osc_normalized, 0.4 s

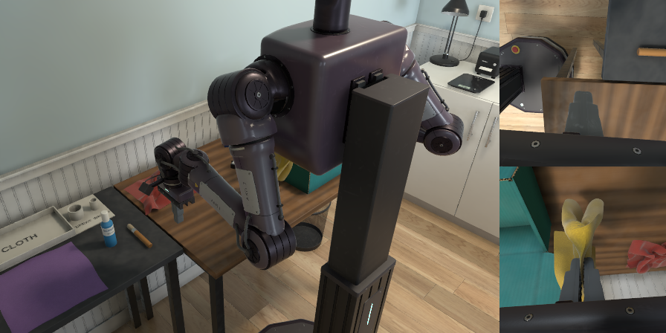R 344 -198 980, 52 2 -85, -3 100 1, 3. L 317 242 932, -1 0 -100, 100 -2 -1, 0. Base. Camera -505 721 1720, 62 -56 -55, -67 -74 0

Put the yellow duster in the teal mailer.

[0.071, -0.429, -0.010, -0.018, -0.069, 0.010, 1.00, 0.000, 0.007, -0.002, 0.000, 0.000, 0.000, 1.00, 0.000, 0.000, 0.000]
